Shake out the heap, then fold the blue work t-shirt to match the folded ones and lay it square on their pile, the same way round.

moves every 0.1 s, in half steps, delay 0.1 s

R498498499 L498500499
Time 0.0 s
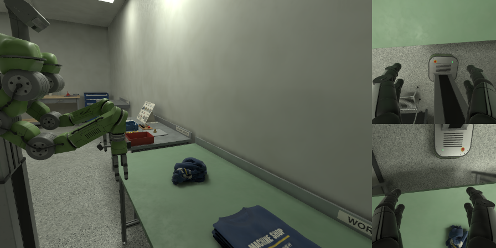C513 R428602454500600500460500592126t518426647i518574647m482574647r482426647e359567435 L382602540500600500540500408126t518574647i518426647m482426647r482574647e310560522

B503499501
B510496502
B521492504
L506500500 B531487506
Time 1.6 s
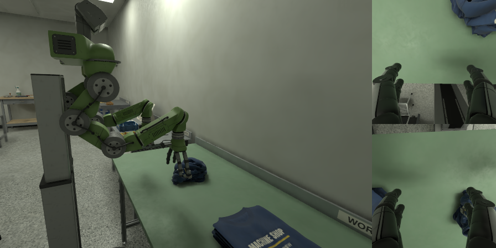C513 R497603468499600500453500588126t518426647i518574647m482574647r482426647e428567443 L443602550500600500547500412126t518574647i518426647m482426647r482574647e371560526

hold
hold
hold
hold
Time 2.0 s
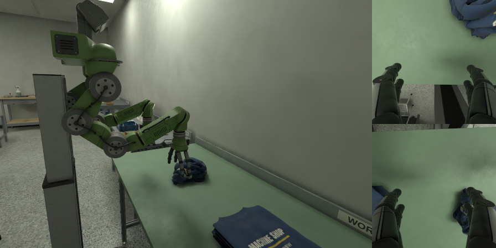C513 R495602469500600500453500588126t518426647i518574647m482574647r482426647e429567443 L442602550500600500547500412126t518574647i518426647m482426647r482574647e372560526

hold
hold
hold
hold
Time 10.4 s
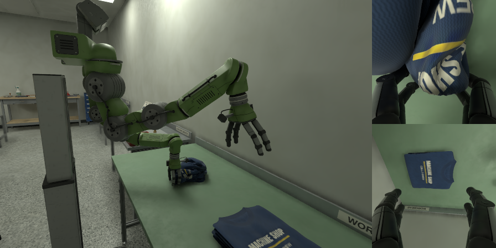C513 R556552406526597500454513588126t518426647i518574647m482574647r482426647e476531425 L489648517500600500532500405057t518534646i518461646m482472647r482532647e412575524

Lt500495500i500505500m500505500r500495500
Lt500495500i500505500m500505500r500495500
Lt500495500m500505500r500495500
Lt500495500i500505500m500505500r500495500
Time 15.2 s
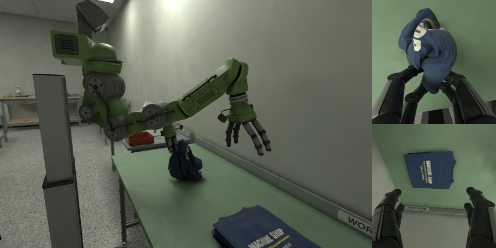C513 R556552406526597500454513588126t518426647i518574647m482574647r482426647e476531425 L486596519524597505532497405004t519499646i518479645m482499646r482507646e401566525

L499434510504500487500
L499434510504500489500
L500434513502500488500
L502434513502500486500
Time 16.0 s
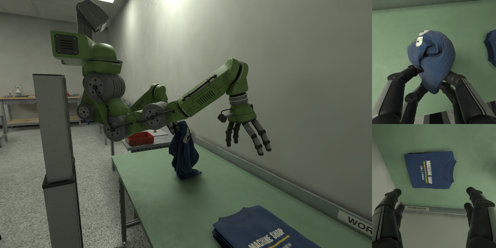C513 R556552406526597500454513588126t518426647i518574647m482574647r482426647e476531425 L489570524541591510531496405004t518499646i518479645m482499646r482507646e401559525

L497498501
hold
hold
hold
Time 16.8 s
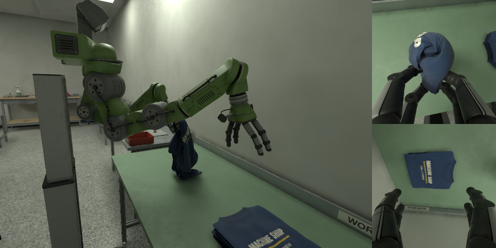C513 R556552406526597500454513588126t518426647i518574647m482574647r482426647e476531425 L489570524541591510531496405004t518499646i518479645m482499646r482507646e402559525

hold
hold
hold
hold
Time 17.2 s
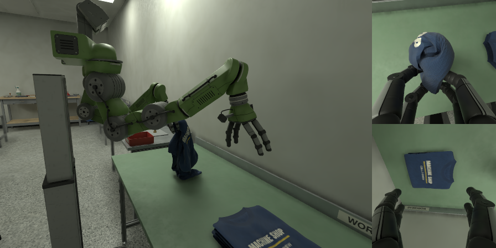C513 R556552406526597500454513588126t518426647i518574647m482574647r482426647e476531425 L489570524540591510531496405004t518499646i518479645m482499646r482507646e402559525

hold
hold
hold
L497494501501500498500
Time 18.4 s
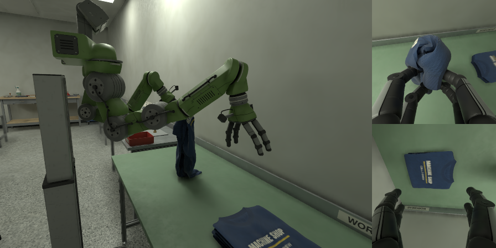C513 R556552406526597500454513588126t518426647i518574647m482574647r482426647e476531425 L496540530568572513524495403004t519499646i518479645m482499646r482507646e405555526

L510416516507504473500
L508414513507504471500
L507416513507504473500
L507416513507504473500
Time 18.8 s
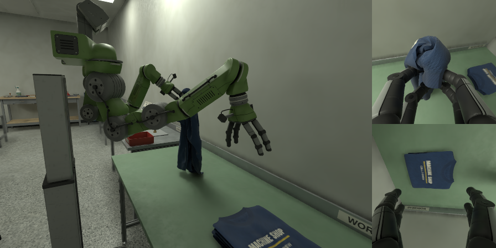C513 R556552406526597500454513588126t518426647i518574647m482574647r482426647e476531425 L499522533581557514520495402004t519499646i518479645m482499646r482507646e410553526

L505416510506506475500
L503414509505506477500
L503414509504504480500
L501414509504504482500
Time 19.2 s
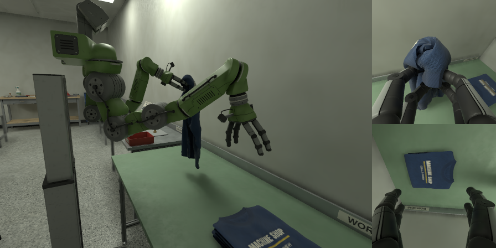C513 R556552406526597500454513588126t518426647i518574647m482574647r482426647e476531425 L502503535590542513516496401004t519499646i518480645m482499646r482507646e415548527

L501414509504504482500
L501414509504504482500
L501414509504504482500
L499414508504504482500
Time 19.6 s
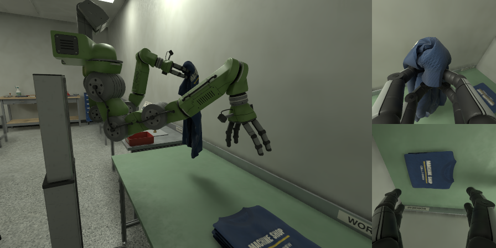C513 R556552406526597500454513588126t518426647i518574647m482574647r482426647e476531425 L503484537595531511512497401004t519499646i518480645m482499646r482507646e422539529

L500414506504504482500
L499412508504504482500
L498412506503504484500
L496414505504504482500
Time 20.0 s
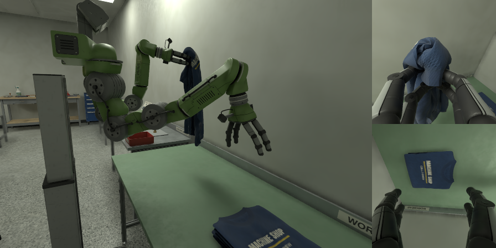C513 R556552406526597500454513588126t518426647i518574647m482574647r482426647e476531425 L504466538598519509509498400004t519500646i518480645m482499646r482507646e427528532

L494414505505504483500
L494420505505504485500
L495448503502504488500
hold
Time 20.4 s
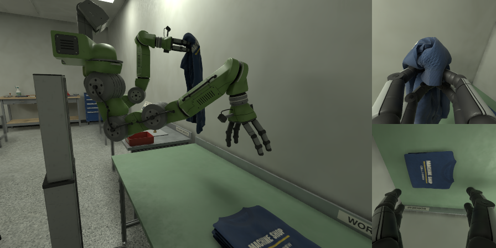C513 R556552406526597500454513588126t518426647i518574647m482574647r482426647e476531425 L504450538599509506506500400004t519500646i518480645m482499646r482507646e431520534

L495498503501500498500
hold
L494498500
hold
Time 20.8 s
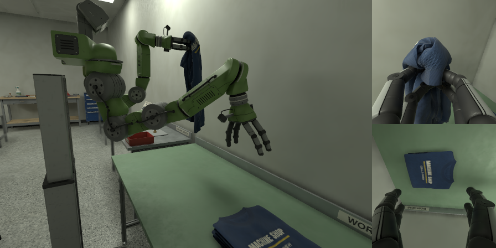C513 R556552406526597500454513588126t518426647i518574647m482574647r482426647e476531425 L504450539599509506506500400004t519500646i518480645m482499646r482507646e431520534

L496498501
hold
hold
hold
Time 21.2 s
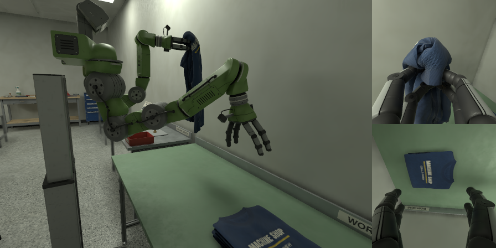C513 R556552406526597500454513588126t518426647i518574647m482574647r482426647e476531425 L504450538599509506506500400004t519500646i518480645m482499646r482507646e431520534

hold
L483594495500500515500
L470690488499500531500
L468674490497500529500
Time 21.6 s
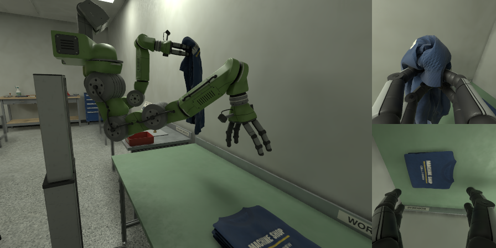C513 R557552406526597500454513588126t518426647i518574647m482574647r482426647e476531425 L502470537598519506506500400004t519500646i518480645m482499646r482507646e425533532

L478584495
L499470502501500498500
L520360509502500480500
L527308513501500469500
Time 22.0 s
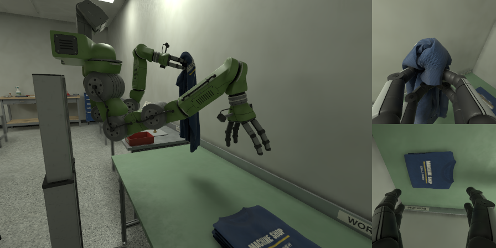C513 R556552406526597500454513588126t518426647i518574647m482574647r482426647e476531425 L502467537598518506507500400004t519500646i518480645m482499646r482507646e426531532

L516366509501500477500
L497462503501500492500
L478580497499500510500
L465670491498500527500
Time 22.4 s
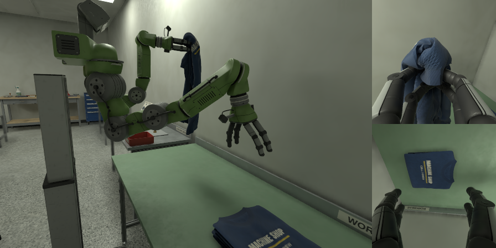C513 R557552406526597500454513588126t518426647i518574647m482574647r482426647e476531425 L503458538599513507507500400004t519500646i518480645m482499646r482507646e429525533

L468668490498502527500
L481592494500502515500
L502486501500500500500
L522372509502500482500
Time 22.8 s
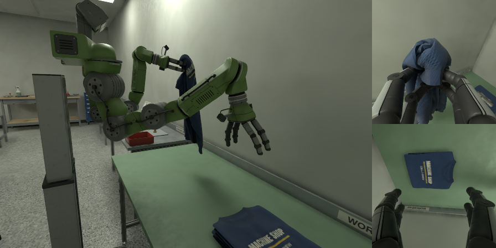C513 R556552406526597500454513588126t518426647i518574647m482574647r482426647e476531425 L500478537597523506506500400004t519500646i518480645m482499646r482507646e422538532

L527306513503500470500
L513356511501500477500
L496450505
L480570498499500508500
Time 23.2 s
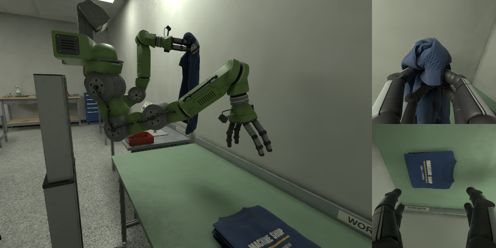C513 R557552406526597500454513588126t518426647i518574647m482574647r482426647e476531425 L505451538599510506506500400004t519500646i518480645m482499646r482507646e431520534

L467664492498500525500
L468674490500500527500
L481600494499500516500
L500496500499500502500e523498501
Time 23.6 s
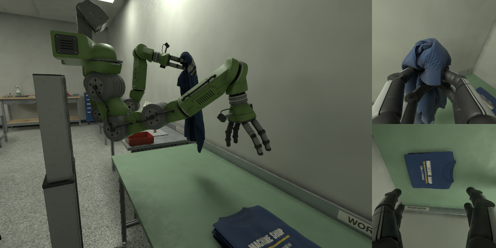C513 R556552406526597500454513588126t518426647i518574647m482574647r482426647e476531425 L499480537597525506506500400004t519500646i518480645m482499646r482507646e420539531

Re504504501 L518382508501500484500e568428511
L527308513503500470500
L516348509502500475500
L499436504
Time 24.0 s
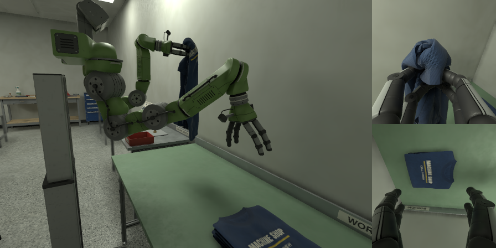C513 R557552406526597500454513588126t518426647i518574647m482574647r482426647e476531425 L505452538599511506507500400004t519500646i518480645m482499646r482507646e433521534

hold
L489494503501500496500
hold
L497500501
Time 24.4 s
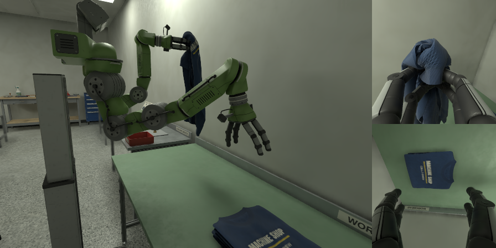C513 R556552406526597500454513588126t518426647i518574647m482574647r482426647e476531425 L504449539599509507507500400004t519500646i518480645m482499646r482507646e433520534

hold
hold
hold
hold
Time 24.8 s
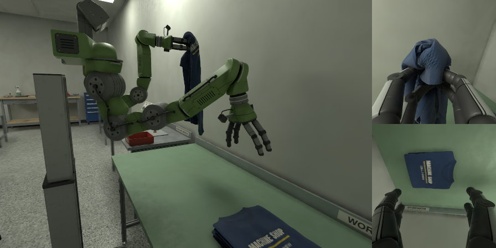C513 R557552406526597500454513588126t518426647i518574647m482574647r482426647e476531425 L505450538599509506507500400004t519500646i518480645m482499646r482507646e433520534

hold
hold
hold
hold
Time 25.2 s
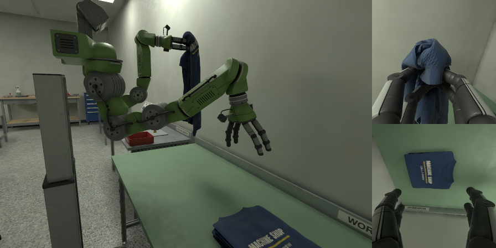C513 R556552406526597500454513588126t518426647i518574647m482574647r482426647e476531425 L504450538599509507507500400004t519500646i518480645m482499646r482507646e433520534

hold
hold
hold
hold
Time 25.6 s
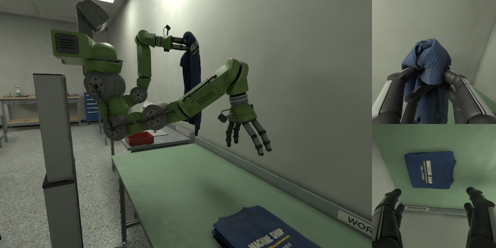C513 R556552406526597500454513588126t518426647i518574647m482574647r482426647e476531425 L504450538599509506507500400004t519500646i518480645m482499646r482507646e433520534

hold
hold
hold
hold
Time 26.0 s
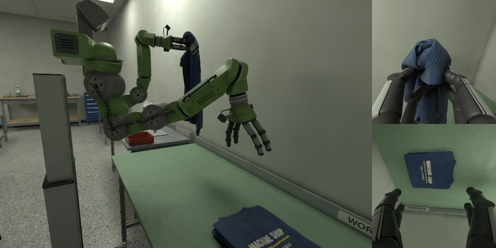C513 R556552406526597500454513588126t518426647i518574647m482574647r482426647e476531425 L504450538599509506507500400004t519500646i518480645m482499646r482507646e433520534

hold
hold
hold
hold
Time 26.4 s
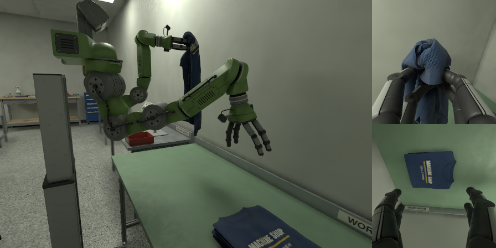C513 R556552406526597500454513588126t518426647i518574647m482574647r482426647e476531425 L504450538599509506507500400004t519500646i518480645m482499646r482507646e433520534

hold
hold
hold
hold
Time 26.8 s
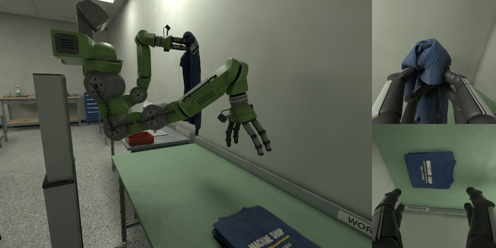C513 R556552406526597500454513588126t518426647i518574647m482574647r482426647e476531425 L504450538599509506507500400004t519500646i518480645m482499646r482507646e433520534

hold
hold
hold
hold
hold
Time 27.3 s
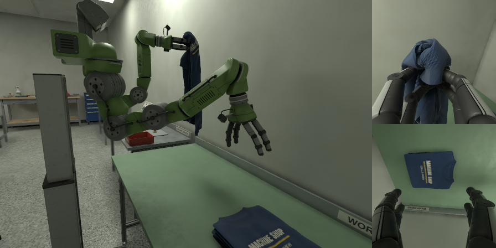C513 R556552406526597500454513588126t518426647i518574647m482574647r482426647e476531425 L504450538599509506507500400004t519500646i518480645m482499646r482507646e433520534

hold
hold
hold
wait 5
R494498505 L471518491500504500500
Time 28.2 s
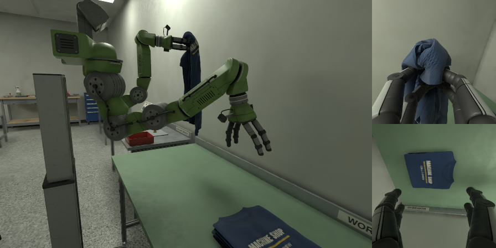C513 R556552406526597500454513588126t518426647i518574647m482574647r482426647e476531425 L504450538599509506507500400004t519500646i518480645m482499646r482507646e433520534

R492500506 L447538481499506502500
R489502507 L438546478499506502500
R489500507e499502502 L438548478501506503500e481544494
R491504510 L442550477501508504500
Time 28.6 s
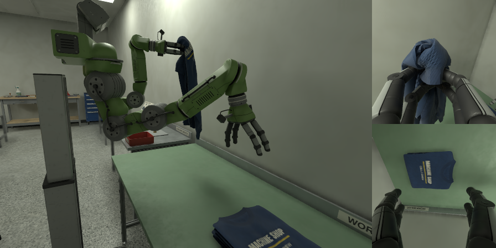C513 R555553407526597500454513588126t518426647i518574647m482574647r482426647e475532426 L493459534599510502502500400004t519500646i518480645m482499646r482507646e428530532

R490504512 L448552479501508504500
R490504512 L451554482501508504500
R489506513 L451558482501508504500
R487506515 L453560483499508504500
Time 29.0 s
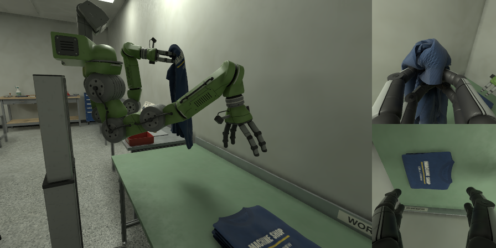C513 R554554409526597500454513588126t518426647i518574647m482574647r482426647e473534427 L482472529599513496496501400004t519500646i518480645m482499646r482507646e421540531

R487506515 L455562484499508504500
R486508517 L460566487500508506500
R486508517 L466570489500508506500
R486508519 L473570492500506506500i500546471
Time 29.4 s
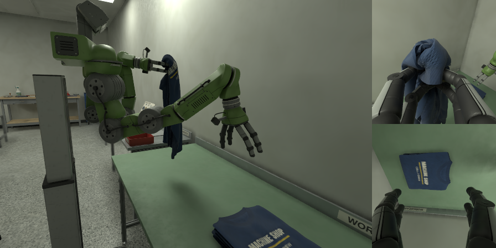C513 R552556413526596499454513588126t518426647i518574647m482574647r482426647e471536429 L474486526598515491491500400004t519500646i518480645m482499646r482507646e412553531

R483510520502496501500 L479572493501506509500
R483510520503492499500 L483574493502504513500
R483512522503492497500 L483574495501502515500
R480512523503490497500 L485572495501500515500
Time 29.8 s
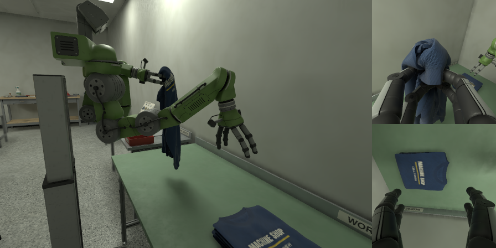C513 R549559417527596502450512586126t518426647i518574647m482574647r482426647e468539430 L471503524596524489488500401004t519500646i518480645m482499646r482507646e402564530

R478512522503490497500 L487574496502500513500
R480512525503490499500 L489574496502500513500
R481514527504490499500 L488576498501500515500
R481514527505490497500e491506503 L492576499501500515500e443528495
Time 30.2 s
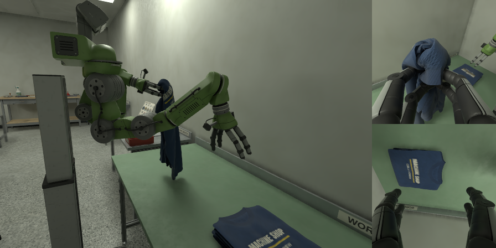C513 R545562422528596506444511582126t518426647i518574647m482574647r482426647e463543432 L468519523594534489489500401004t519500646i518480645m482499646r482507646e391573529

R481514526503490497500 L494574498501500515500
R481512527503490497500 L496574499501498515500
R482512530503490499500 L499574502500496515500
R485512529503492499500 L507574504497494516500
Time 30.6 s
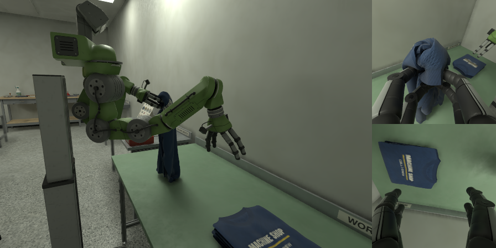C513 R541565428529595511438510578126t518426647i518574647m482574647r482426647e459547434 L468536523589544491490499400004t519500646i518480645m482499646r482507646e380579528

R487512529503492499500 L515574507497492516500
R487512529503492499500 L522572509497490516500
R485512527503490499500 L527568513495490515500
R485512527503492499500 L531564514496490513500
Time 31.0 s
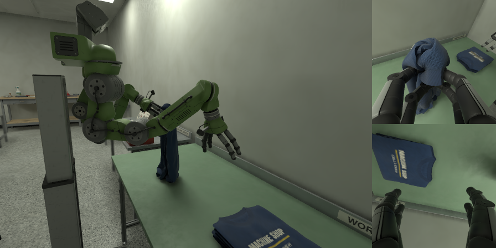C513 R539568435530594514433510574126t518426647i518574647m482574647r482426647e456550436 L473553525584554495497495400004t519500646i518480645m482499646r482507646e377582528

R485510527504492499500 L533564515498492514500
R485510527504492499500 L535562515498492514500
R485510527503492499500 L536560518496490511500
R485510527503492499500 L538560518496490511500
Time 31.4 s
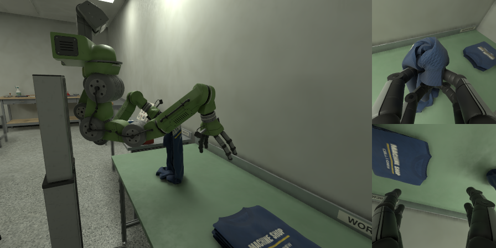C513 R536571441530594518429509570126t518426647i518574647m482574647r482426647e453553437 L482567528578563499505493400004t519500646i518480645m482499646r482507646e379583528

R485510527503492499500 L541558517498492514500
R485510527503492499500 L541558517498492514500
R487510527503492499500 L540560519496492511500
R485510529503492499500 L540560519496492511500
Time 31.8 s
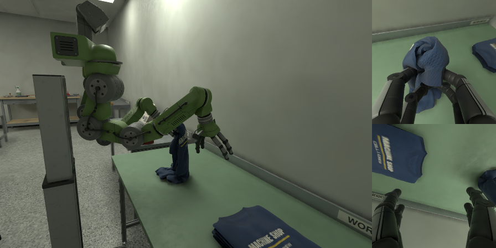C513 R534573447529593521425509566126t518426647i518574647m482574647r482426647e450555439 L491581532571570502512491401004t519500646i518480645m482499646r482507646e386584528

R484510531503492499500 L539560516498492512500
R484510531503492499500 L537560516499492510500
R484510531503492499500 L538560518498494508500
R483510533503492499500 L538560518498496508500
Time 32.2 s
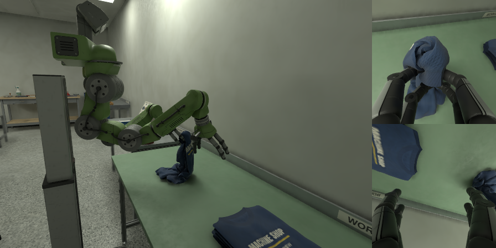C513 R531576453529593524422508561126t518426647i518574647m482574647r482426647e447558440 L500594536565576504518491402004t518500646i518480645m482499646r482507646e392584529

R485510533503492499500 L538558518498496508500
R485510533502494501500 L540558519498496506500
R485510533502494501500 L543558518500496506500
R485508533503492499500 L543558518499496508500
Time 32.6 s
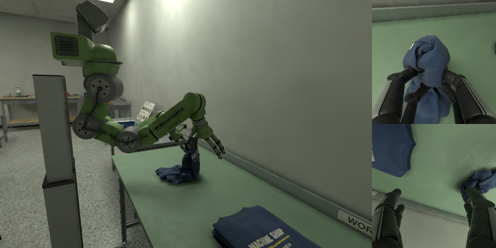C513 R528578461528592527419508557126t518426647i518574647m482574647r482426647e445561441 L510608540560580505521491403004t518500646i518480645m482499646r482507646e400584530

R487510536503492499500 L544556520498496506500
R487510536503494499500 L544554520498498506500
R485508533503494499500 L544554520500498506500
R485508535502492501500 L546554521500496506500
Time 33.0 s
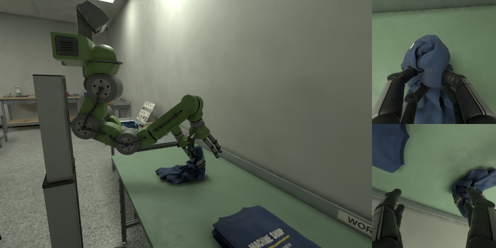C513 R526581468527591530416508553126t518426647i518574647m482574647r482426647e442563443 L520621545555584506524491403004t518500646i518480645m482499646r482507646e410582532

R487510536502492501500 L546554521498496506500
R487510536503492499500 L548552521498496506500
R487510536503494499500 L548552520498496508500
R486508538503494499500 L550550522499496508500
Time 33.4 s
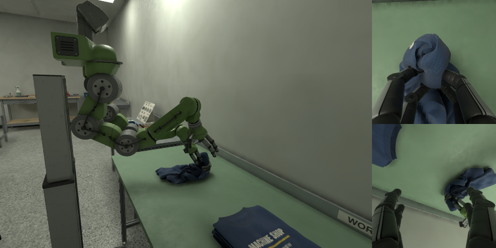C513 R523583476526591533413507549126t518426647i518574647m482574647r482426647e441565444 L531633549549587506527491404004t518500646i518480645m482499646r482507646e423576535

R487508534503494499500 L546546521500496506500
R490504520e493494502 L525526512
R493500508500498500500e496492501 L505506504
Re502496501
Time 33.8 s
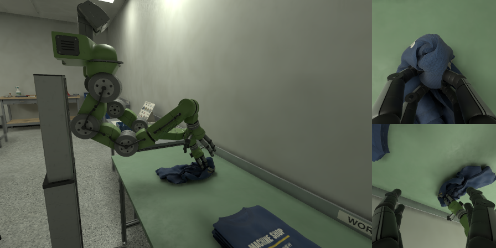C513 R522585481525591534412507546126t518426647i518574647m482574647r482426647e439565445 L537640552546588507529492405004t518499646i518480645m482499646r482507646e433568536

L496498499
hold
hold
R500500500
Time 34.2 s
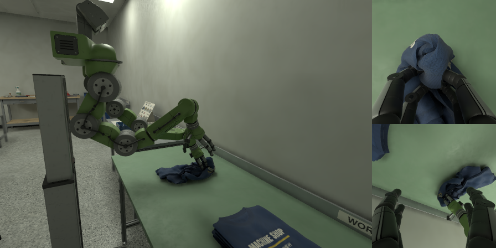C513 R521584481525591534412507546126t518426647i518574647m482574647r482426647e440565445 L537640552547588507529492405004t518499646i518480645m482499646r482507646e433568536

hold
hold
hold
hold
hold
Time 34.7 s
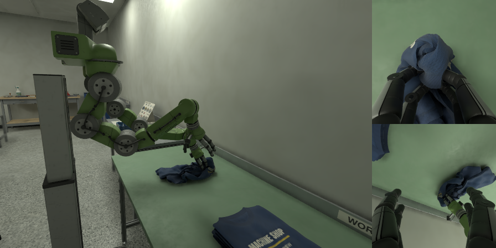C513 R522585481525591534412507546126t518426647i518574647m482574647r482426647e440565445 L537640552547588507529492405004t518499646i518480645m482499646r482507646e433568536

hold
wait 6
Lt500468475i500546472m500544461r500455464
Lt500487490i500530487m500526482r500472483
Lt500525503i500491503m500484502r500516502
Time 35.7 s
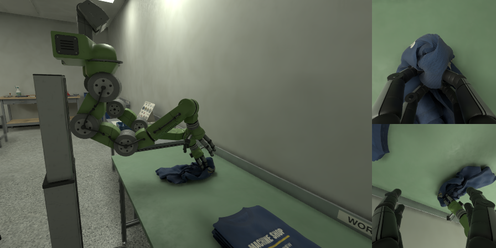C513 R522585481525591534412507546126t518426647i518574647m482574647r482426647e440565445 L537640552547588507529492405004t518500646i518480645m482498646r482508646e433568536

Lt500557502i500461502m500447503r500551501
Lt500557500i500451500m500438499r500554500
Lt500539496i500464498m500453497
Lt500514497i500486498m500475495r500517497
